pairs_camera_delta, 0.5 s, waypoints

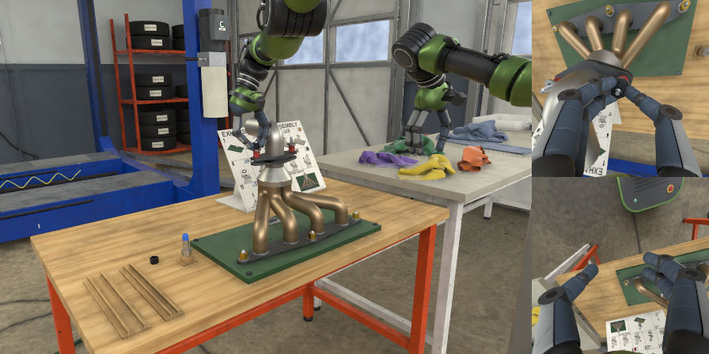R 385 -73 933, 1 97 25, -88 13 -45, 62, tips 0 -40 145, 12 39 146, -12 39 147. L -30 -93 1065, 19 92 33, -87 32 -38, 8, tips 0 14 145, 12 -14 146, -12 -10 147. Base. Camera 453, -1 -97 -25

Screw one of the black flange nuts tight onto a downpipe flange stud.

R: position x=+1 y=+0 z=+0 rotation rx=+0.1 ry=+0.0 rz=+0.0 grip=+1 thumb thumb_x=+0 thumb_y=+0 thumb_z=+0 index index_x=+0 index_y=+0 index_z=+0 | L: position x=+2 y=-2 z=+4 rotation rx=+2.7 ry=+71.5 rz=+24.8 grip=-8 thumb thumb_x=+0 thumb_y=-16 thumb_z=-7 index index_x=+0 index_y=+10 index_z=-4 middle middle_x=+0 middle_y=+14 middle_z=-6 | base forward=+0 left=+0 turn_left=+0.0
